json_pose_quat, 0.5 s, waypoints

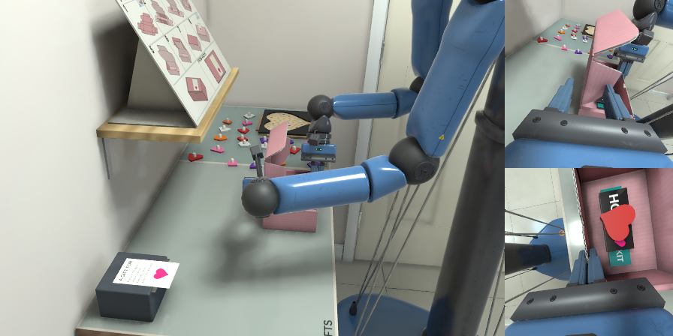R 327 -58 43, 2 43 -90, 100 -4 0, 7. L 463 95 136, -4 -93 -37, -100 3 3, 56. Base. Camera 443 1093 704, 5 -88 -47, -100 -6 1
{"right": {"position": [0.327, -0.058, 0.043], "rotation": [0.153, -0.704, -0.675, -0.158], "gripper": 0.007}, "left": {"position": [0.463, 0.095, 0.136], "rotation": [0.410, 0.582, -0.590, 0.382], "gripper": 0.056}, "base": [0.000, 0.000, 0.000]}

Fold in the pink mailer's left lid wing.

{"right": {"position": [0.327, -0.057, 0.042], "rotation": [0.152, -0.700, -0.680, -0.156], "gripper": 0.000}, "left": {"position": [0.471, 0.074, 0.136], "rotation": [0.409, 0.583, -0.588, 0.383], "gripper": 0.000}}
